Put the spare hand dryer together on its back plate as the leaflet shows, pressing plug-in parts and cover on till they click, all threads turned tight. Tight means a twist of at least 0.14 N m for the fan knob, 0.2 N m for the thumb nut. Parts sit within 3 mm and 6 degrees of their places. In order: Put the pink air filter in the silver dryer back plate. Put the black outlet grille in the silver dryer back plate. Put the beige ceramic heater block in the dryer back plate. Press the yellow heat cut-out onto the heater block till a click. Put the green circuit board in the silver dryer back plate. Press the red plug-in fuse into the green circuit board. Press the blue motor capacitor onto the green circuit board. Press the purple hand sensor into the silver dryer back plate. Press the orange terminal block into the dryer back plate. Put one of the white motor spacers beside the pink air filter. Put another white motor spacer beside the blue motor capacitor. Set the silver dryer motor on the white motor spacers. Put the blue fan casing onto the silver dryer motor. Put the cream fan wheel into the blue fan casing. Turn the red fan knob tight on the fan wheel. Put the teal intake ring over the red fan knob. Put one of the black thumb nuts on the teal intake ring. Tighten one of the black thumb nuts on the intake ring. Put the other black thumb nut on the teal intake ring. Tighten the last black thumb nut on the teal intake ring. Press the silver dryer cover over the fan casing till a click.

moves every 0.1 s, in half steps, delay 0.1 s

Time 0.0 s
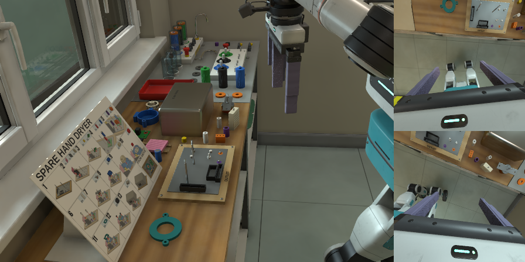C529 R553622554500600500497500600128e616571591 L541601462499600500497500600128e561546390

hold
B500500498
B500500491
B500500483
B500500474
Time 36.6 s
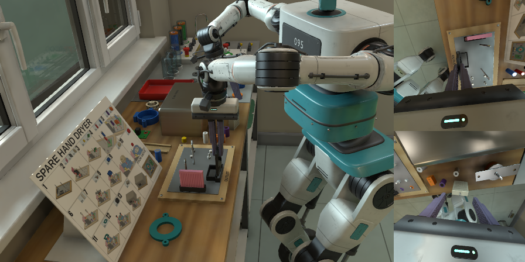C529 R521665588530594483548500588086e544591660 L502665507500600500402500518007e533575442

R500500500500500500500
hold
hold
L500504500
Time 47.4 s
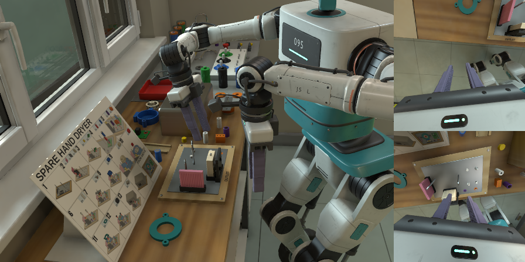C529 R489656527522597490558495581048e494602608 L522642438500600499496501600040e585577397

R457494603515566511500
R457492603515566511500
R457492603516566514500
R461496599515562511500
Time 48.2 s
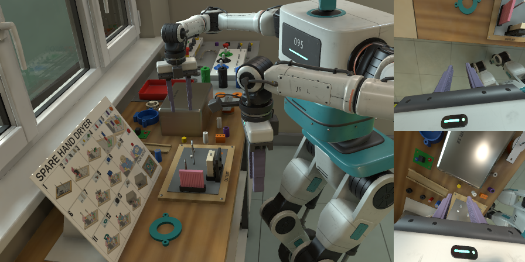C529 R473657566501600499600499506048e507599634 L522642438500600499496501600040e585577397

R498554505502502501500
R498556499
R501558498e502512501
R501556498
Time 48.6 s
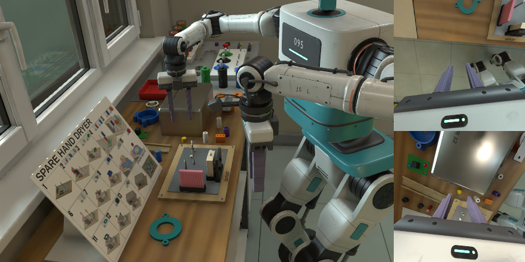C529 R473669567500600500600500504048e507602634 L522642438500600499496501600040e585577397

R500554500
R500546500
R500532500
R500516500
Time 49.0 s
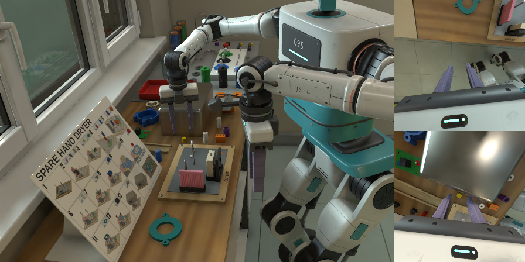C529 R473680567500600500600500504048e508606633 L522642438500600499496501600040e585577397

R500506500
hold
hold
hold
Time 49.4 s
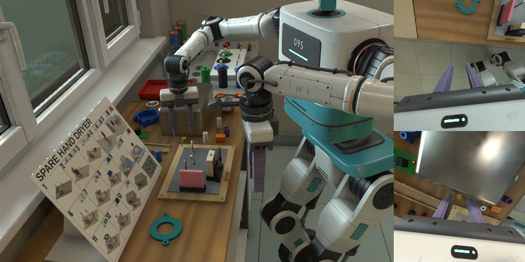C529 R473682567500600500600500504048e508606633 L522642438500600499496501600040e585577397

R500506500
R500514500
R500522500
R501524498
R501522498
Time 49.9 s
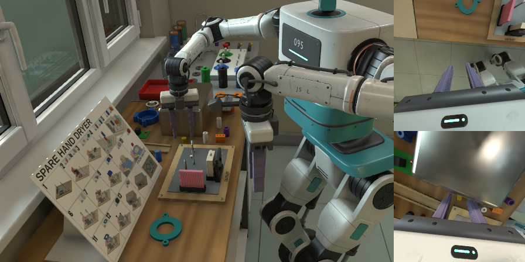C529 R473685567500600500600500504048e508607633 L522642438500600499496501600040e585577397

R500516500
R500508500
R500502500
hold
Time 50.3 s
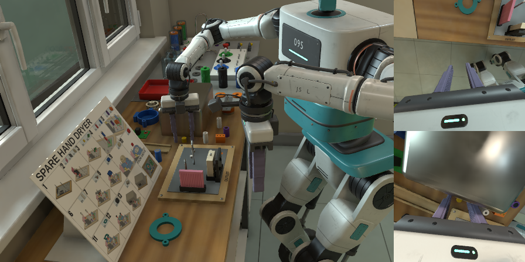C529 R473688567500600500600500504048e508608633 L522642438500600499496501600040e585577397

R500500500500500500460
R500500500500500500460
R500500500500500500460
R500500500500500500460
R500500500500500500480
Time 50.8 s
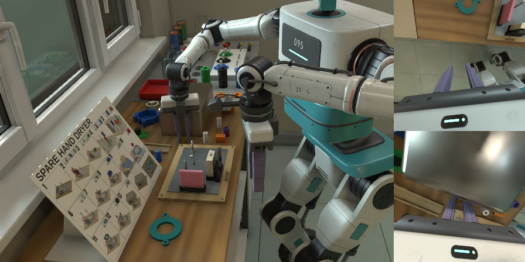C529 R473688567500600500600500504017e508608633 L522642438500600499496501600040e585577397

hold
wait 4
R500490500
R501478498500498500500
R503462488500492500500
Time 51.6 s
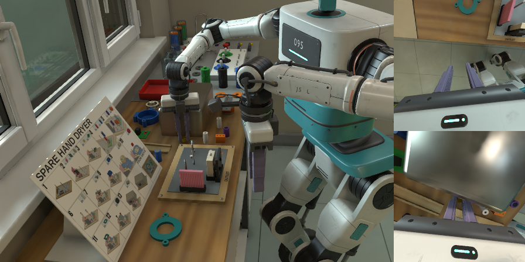C529 R473686567500600500600500504017e508607633 L522642438500600499496501600040e585577397

R509452474500480500500
R519448452500462500500
R527448433500448500500
R532448422501440498500
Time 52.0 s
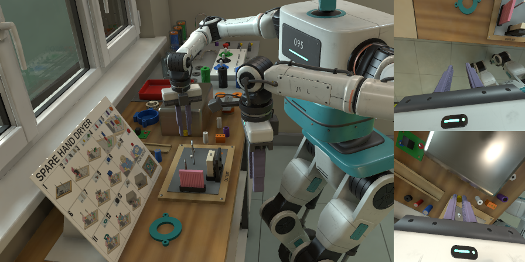C529 R477675557499600500595501531017e504605628 L522642438500600499496501600040e585577397

R533450419501438498500
R534452417500436500500
R532452416500436500500e467478431
R532456416500436500500e470476428
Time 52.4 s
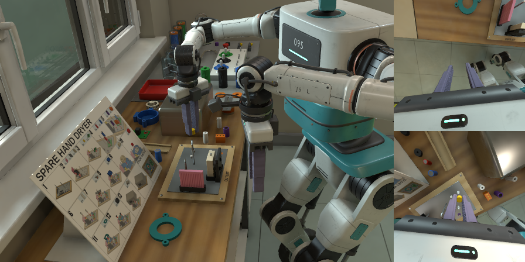C529 R484664539500600500570500572017e496601613 L522642438500600499496501600040e585577397

R533466414500434500500
R535482410500432500500
R536498409498432499500
R534508417498436499500
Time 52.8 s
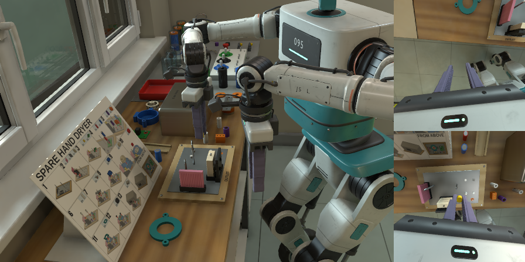C529 R492659519500600501525499597017e491599594 L522642438500600499496501600040e585577397

R529514428498444499500
R519514452500462500500
R509512475499480502500
R502506490
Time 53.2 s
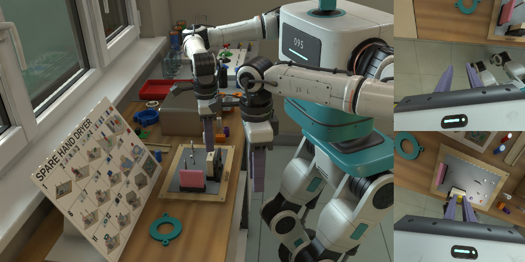C529 R497662508500600501496499600017e491600583 L522642438500600499496501600040e585577397

hold
hold
R499504502501504498500
R499510502499508497500
R500512500499512497500
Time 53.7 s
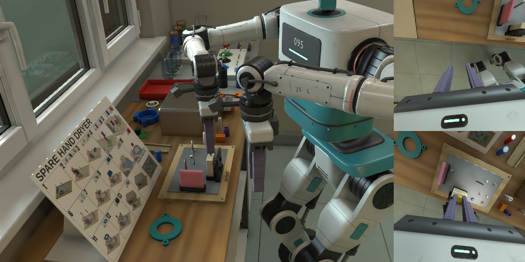C529 R497663508500600500496500600017e491601583 L522642438500600499496501600040e585577397

R500512500500516500500
R500510500500518500500
R500508500500520500500
R500504500500520500500
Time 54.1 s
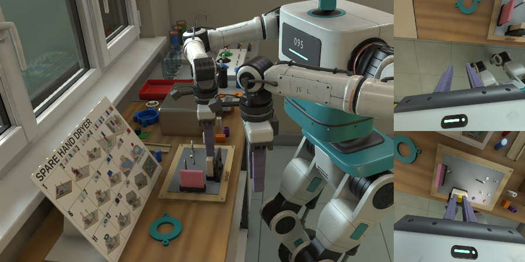C529 R497665508501600500508500600017e491602583 L522642438500600499496501600040e585577397

R500502500500516500500
R500502500500510500500
hold
hold
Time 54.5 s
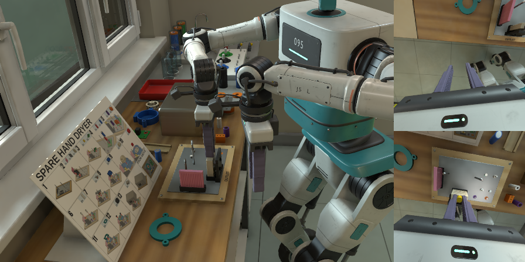C529 R497666508501600500519500598017e491603583 L522642438500600499496501600040e585577397

R500508500
R500514500
R500522500
R499528502
hold
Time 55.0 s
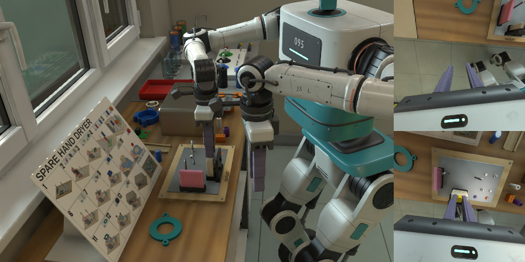C529 R497666508500600500519500598017e491603583 L522642438500600499496501600040e585577397

L498502499
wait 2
R499514502
R499502502500500500511
R499500502
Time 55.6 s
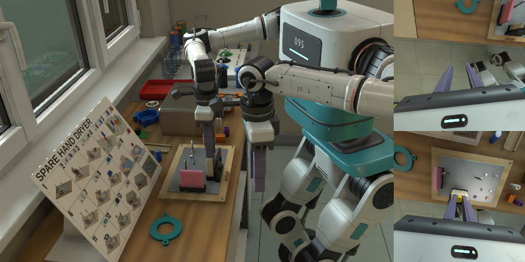C529 R497666508500600500519500598017e491603583 L522642438500600499496501600040e585577397

R500500500
hold
R500498500
R500490500
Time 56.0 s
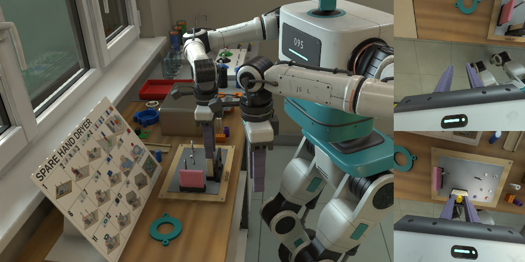C529 R497666508500600499519500598028e491603583 L522642438500600499496501600040e585577397

R499478502
R496464505
R489456510
R473466532
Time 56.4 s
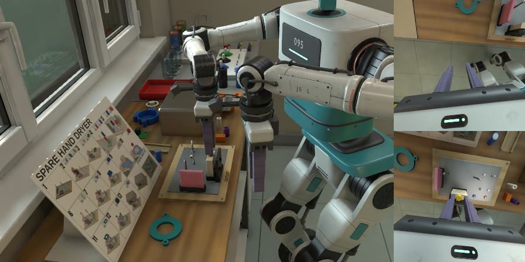C529 R496660509500600499519501598028e491599584 L522642438500600499496501600040e585577397

R453484552500500500524
R440498568
R434508576
R432514580
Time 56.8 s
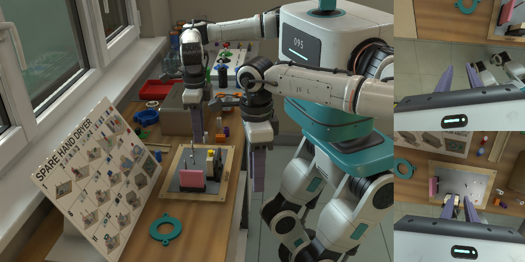C529 R487657519500600499519501598028e491598594 L522642438500600499496501600040e585577397

R431516579
R431520577
R433526578502502501500
R433530578
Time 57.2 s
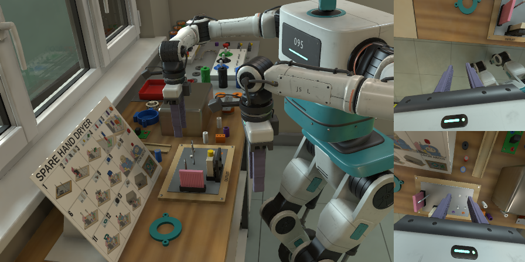C529 R472660536501600499519501598052e494599608 L522642438500600499496501600040e585577397

R431528577
R431528577
R434528576
R434528576
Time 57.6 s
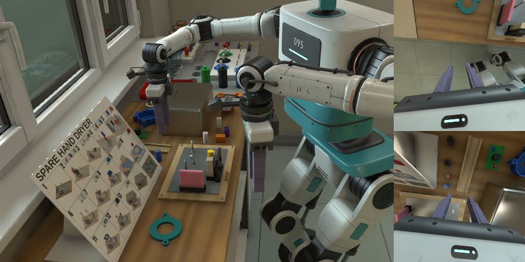C529 R455667555501600499519500598052e498601618 L522642438500600499496501600040e585577397

R431528577
R431528577
R434528576
R436528572
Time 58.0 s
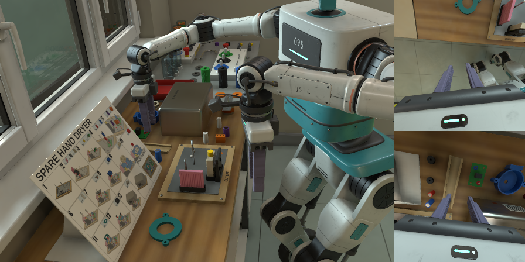C529 R442673570501600499520500598052e499602619 L522642438500600499496501600040e585577397

R441526566
R458520547501502503500
R475512526
R487504510
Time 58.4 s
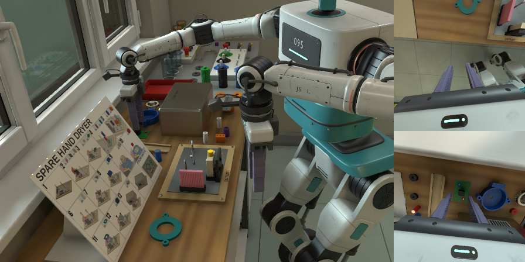C529 R430679585501600499520500598052e497604616 L522642438500600499496501600040e585577397

R496502500
hold
hold
R500508500
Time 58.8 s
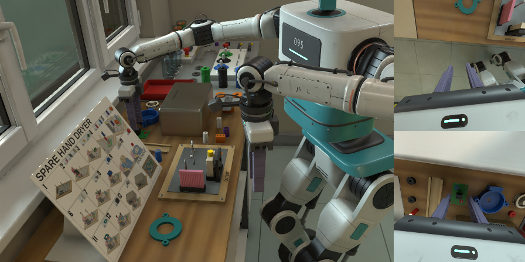C529 R429679586500600500520500598052e497604616 L522642438500600499496501600040e585577397

R500516500
R501526498
R501530498
R498526499
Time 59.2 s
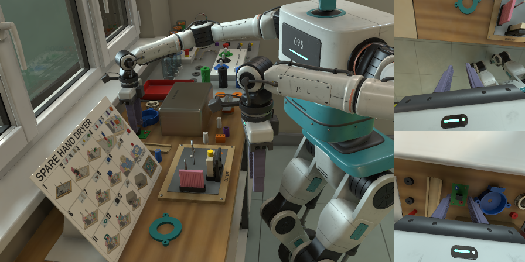C529 R429683586500600500520500598052e497606615 L522642438500600499496501600040e585577397

R500520500
R500510500
hold
hold
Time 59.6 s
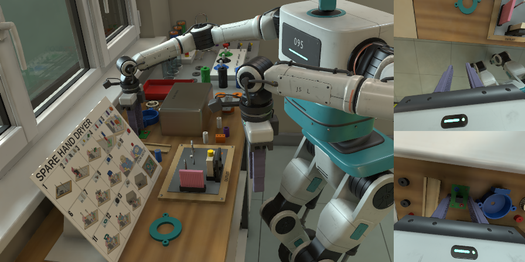C529 R429687586500600500520500598052e497607614 L522642438500600499496501600040e585577397

R498500499500500500460
R500500500
hold
hold
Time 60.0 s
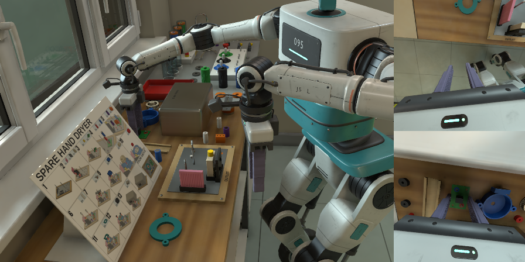C529 R429687585500600500520500598048e497607614 L522642438500600499496501600040e585577397

hold
hold
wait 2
R500490500
R501478498
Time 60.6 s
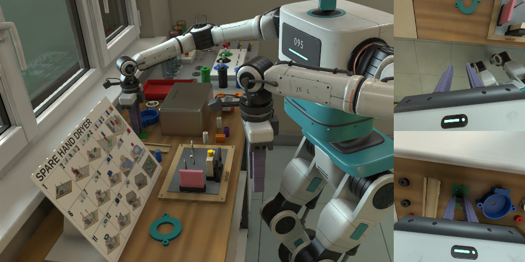C529 R429686586500600500520500598021e497607614 L522642438500600499496501600040e585577397

R504454495
R513436490
R523420482
R533414475
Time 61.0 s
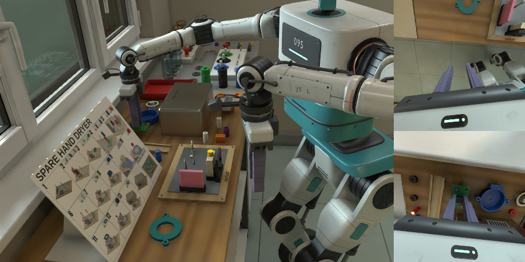C529 R431673583500600500521500598021e498602618 L522642438500600499496501600040e585577397

R538414468
R545422463
R557448455
R566476448
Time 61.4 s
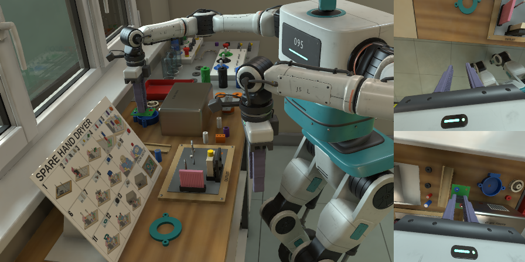C529 R441657575499600500521500598021e500596623 L522642438500600499496501600040e585577397

R573504442499498497500
R576524437e500506500
R576534437
R577534438
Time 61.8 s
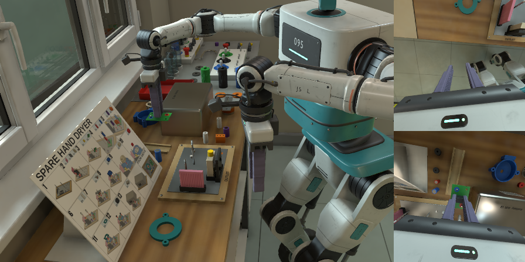C529 R456659563500600500520500598021e500597624 L522642438500600499496501600040e585577397

R577536438
R577536438501498498500
R577536438
R575534439
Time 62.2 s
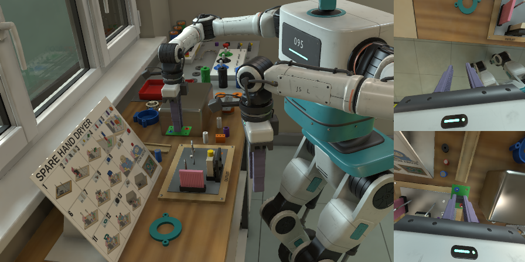C529 R475668548500600501519499598021e498602619 L522642438500600499496501600040e585577397

R570534443
R560532452
R540526467498498499500
R519516482
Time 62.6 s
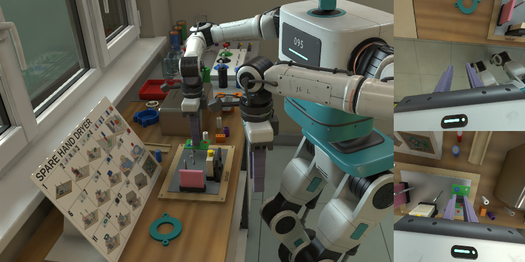C529 R488675538500600500518500598021e496607612 L522642438500600499496501600040e585577397

R507508494
hold
hold
hold
R500504500
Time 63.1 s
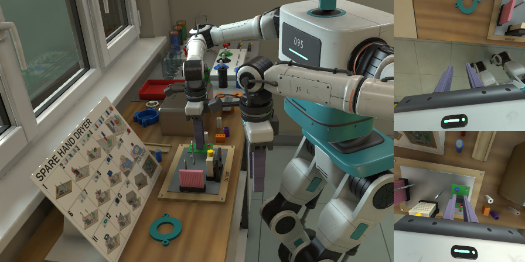C529 R489676537501600500518500598021e496607612 L522642438500600499496501600040e585577397

R500510500
R500516500
R498518499
R500518500
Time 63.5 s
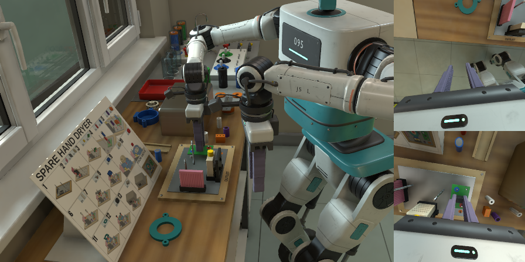C529 R489679537501600500518500598021e496608612 L522642438500600499496501600040e585577397

R500514500
hold
hold
R500504500500502500511
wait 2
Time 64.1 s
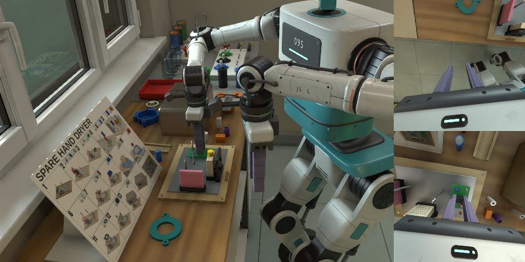C529 R489681537500600500519500598021e497609612 L522642438500600499496501600040e585577397

hold
hold
hold
R500494500
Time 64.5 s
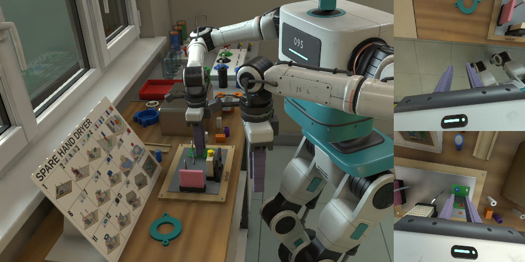C529 R489681537501600500519500598032e497610611 L522642438500600499496501600040e585577397

R500486500
R500472500
R500456500
R488450501501496503500
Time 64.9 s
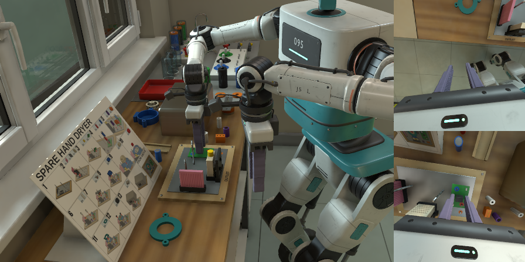C529 R489677537500600500519500598032e496607612 L522642438500600499496501600040e585577397

R470458504500490504500
R446476505500484504514
R422494508501478507500
R409506508500472511500
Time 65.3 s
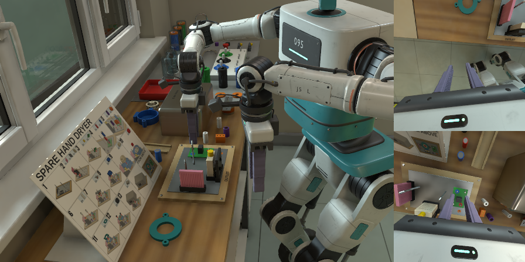C529 R480669538497600500510500600032e495603611 L522642438500600499496501600040e585577397

R404512510499470513500
R402514510499472513500
R403514508500472511500
R409514508500472511500
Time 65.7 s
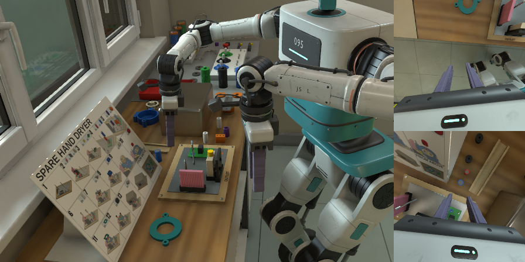C529 R459672540490599498488501599046e495603610 L522642438500600499496501600040e585577397

R418516508500474511500
R440518507499482508500
R466516503499490506500
R485510500
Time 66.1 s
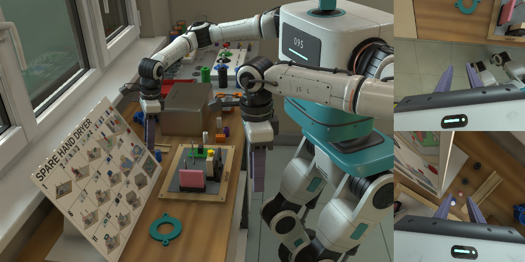C529 R443675541485599495472500596046e494604608 L522642438500600499496501600040e585577397

R496504500499498502500
hold
hold
hold
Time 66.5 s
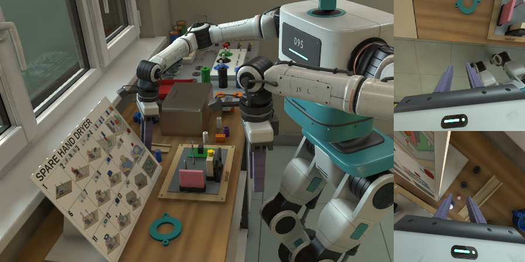C529 R442676541483598495470500596046e494605608 L522642438500600499496501600040e585577397

R500508500
R500518500
R501528498
R499534497
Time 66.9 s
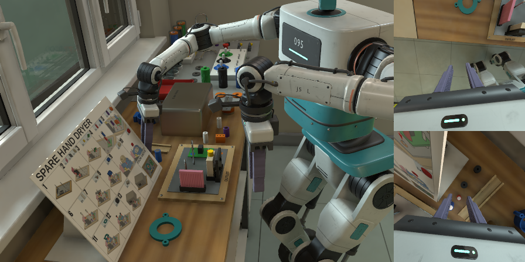C529 R442680541484599495471500596046e495606607 L522642438500600499496501600040e585577397

R498530499
R500520500
R501510498
hold
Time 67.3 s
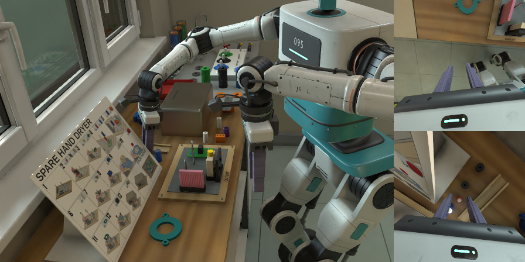C529 R442685541484599495471500596046e495608607 L522642438500600499496501600040e585577397

R500500500
R500500500500500500460
R500500500500500500460
R500500500500500500460
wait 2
R500500500500500500473
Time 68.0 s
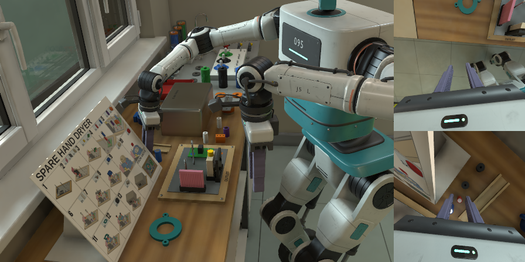C529 R442685541483598495470500596027e495608606 L522642438500600499496501600040e585577397

hold
hold
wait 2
R500490500
R500478500
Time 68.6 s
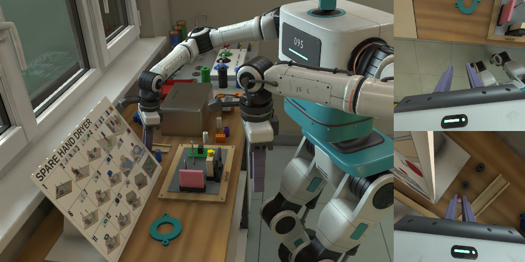C529 R442685541483598495470500596014e495608606 L522642438500600499496501600040e585577397

R500462500
R502448501
R513446499
R533454499
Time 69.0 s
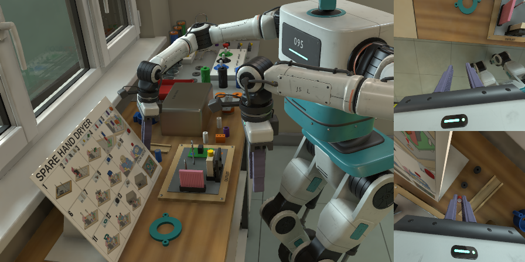C529 R443674541483598495471500596014e494604608 L522642438500600499496501600040e585577397

R558468497
R580480496
R594486495e509486530
R600488496501498498500e508490526
